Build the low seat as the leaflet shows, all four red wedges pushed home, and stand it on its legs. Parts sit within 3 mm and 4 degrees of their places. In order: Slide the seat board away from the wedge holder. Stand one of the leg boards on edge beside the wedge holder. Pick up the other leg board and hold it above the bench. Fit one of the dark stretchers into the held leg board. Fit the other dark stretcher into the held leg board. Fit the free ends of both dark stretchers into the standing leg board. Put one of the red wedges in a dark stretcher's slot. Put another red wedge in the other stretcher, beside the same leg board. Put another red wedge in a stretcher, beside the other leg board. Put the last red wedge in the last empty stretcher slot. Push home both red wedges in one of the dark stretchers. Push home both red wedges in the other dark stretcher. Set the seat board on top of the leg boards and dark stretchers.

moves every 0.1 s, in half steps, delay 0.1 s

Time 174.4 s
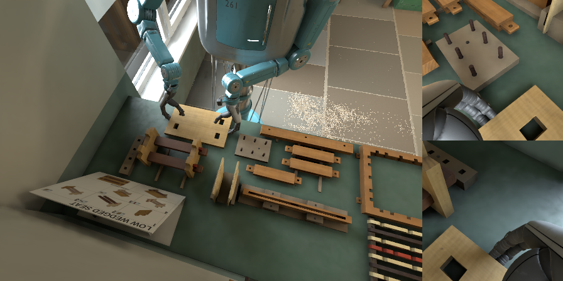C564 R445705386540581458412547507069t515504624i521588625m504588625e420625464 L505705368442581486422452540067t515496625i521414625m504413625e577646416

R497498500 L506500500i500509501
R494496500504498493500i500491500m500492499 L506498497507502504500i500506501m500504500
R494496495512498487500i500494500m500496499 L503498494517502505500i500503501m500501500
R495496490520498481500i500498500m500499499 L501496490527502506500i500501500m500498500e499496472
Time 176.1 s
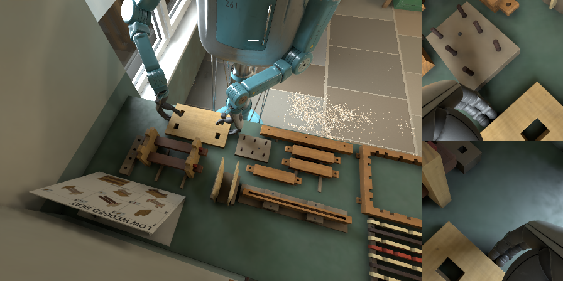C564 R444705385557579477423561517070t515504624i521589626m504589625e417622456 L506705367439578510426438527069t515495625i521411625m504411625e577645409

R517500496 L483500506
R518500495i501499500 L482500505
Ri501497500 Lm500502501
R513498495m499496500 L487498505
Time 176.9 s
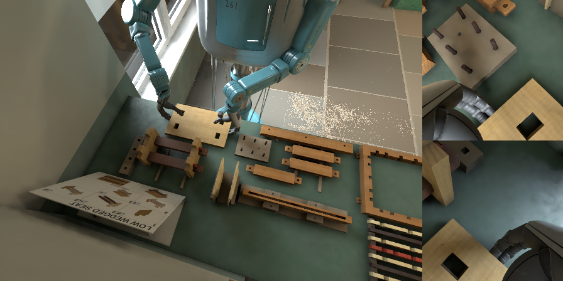C564 R446702384556580477422560517074t515504624i521593625m504594625e418622455 L504703367440579510425440527075t515496625i521406625m504405626e574644409

R510468495m500491500 L492466503i500510501m500510500
R508472497m500490500 L492468503i500509500m500511499
R501476499i500502500m500496500 L496478502i500500499m500507500
R500484500i500504500m500503500 L500486500i500496500m500498500
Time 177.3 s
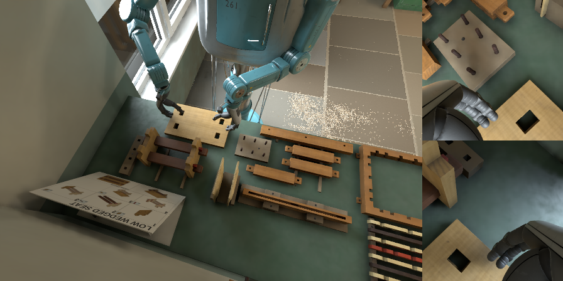C564 R447696384557579477423561517066t515504624i521585626m504585625e416620456 L503696368439578511426439527065t515496625i521416626m504415625e574644409

Li500495500m500496500
Lm500496500
hold
Lm500499500
Rt500495500i500506500m500506500 L500500500499500499500t500506500i500494500m500494500
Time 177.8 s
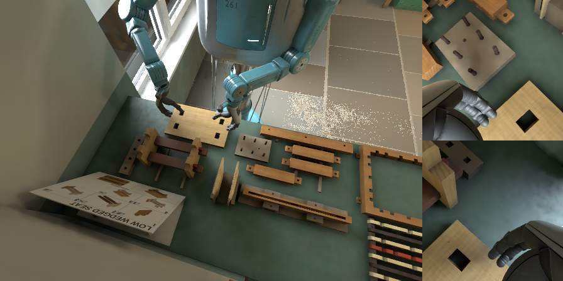C564 R447695384557579477423561517069t515504624i521589626m504589625e415619456 L503695368439578511426438527069t515495625i521411626m504411626e574644409

R497500500497502503500t500489500i500511500m500511500 L500500500496500499500t500511500i500489500m500489500e504500496
R497500500496502504500t500485499i500512500m500516500 L500500500496498499500t500515499i500486499m500484500
R499500501496500504500t500488498i499508499e496496502 L501500501494498497500t500511498i500490499
R500500503496500504500i500506499e496496502 L501500501494500497500i500494498
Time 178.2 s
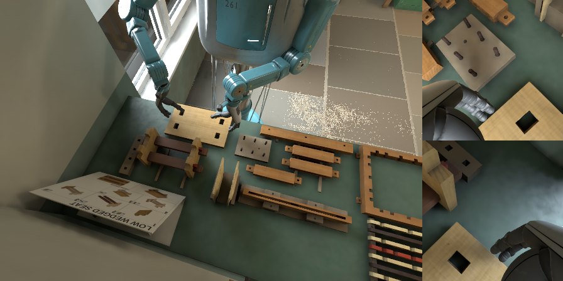C564 R446695384555579475422560516095t515492624i522601626m504602625e415619457 L503695367439579508425440528096t515508624i521398625m504398626e575645409

R499500501496500504500 L499500501496500499500
R499500501t500499500 L500500500496500499500
R499500501499502504500 L501500501496500499500
R499500501i500503499 L501500501497500497500
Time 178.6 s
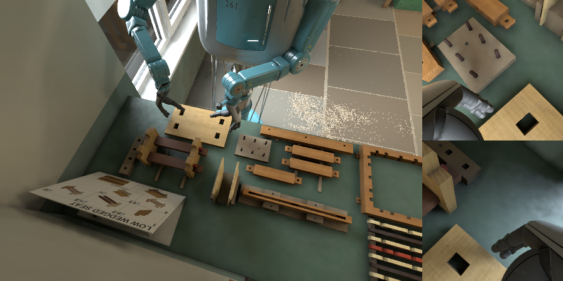C564 R446695384553580473420558515096t515487623i521603625m504606625e415619457 L503695368440580505424442530096t515512623i521398625m504394626e575645409

R499500501497500503500 L500500500497500497500i500496499
R499504501 L500502500
R500508500 L500508500
R500516500 L500516500
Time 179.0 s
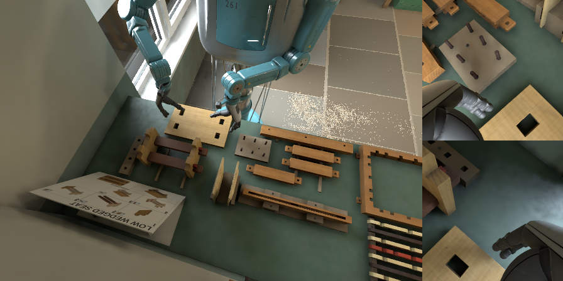C564 R446695384551581472419557514096t515488623i521606624m504606625e415619458 L503695368442581504424443531096t515512623i521395624m504394626e575645410

R503524500 L499524501
R503528500 L497528503
R504526498 L496526502
R504518498 L496518502
